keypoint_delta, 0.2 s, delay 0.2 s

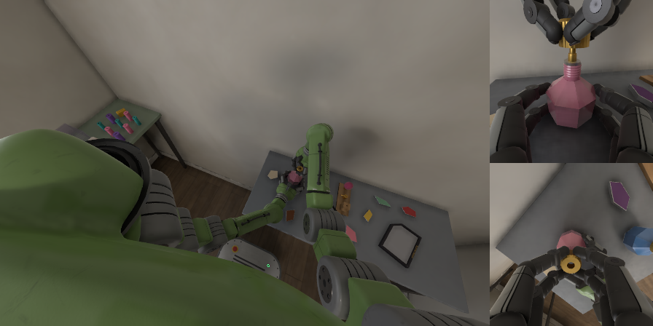R 269 698 390, 0 100 0, 42 0 -91, 4, tips 19 -10 145, 18 10 145, -18 9 145, -18 -10 145. L 266 791 387, 57 22 79, 81 -1 -58, 61, tips 18 39 146, 18 -37 146, -18 -39 146, -18 38 146. Base. Camera 822, 0 85 52, 100 0 0

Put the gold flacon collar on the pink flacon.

R499524500503500495500500503t499507497i500490496m500488495r500511495 L500500500488499508512499491t500467490i500545483m500546483r500454483 B500500500
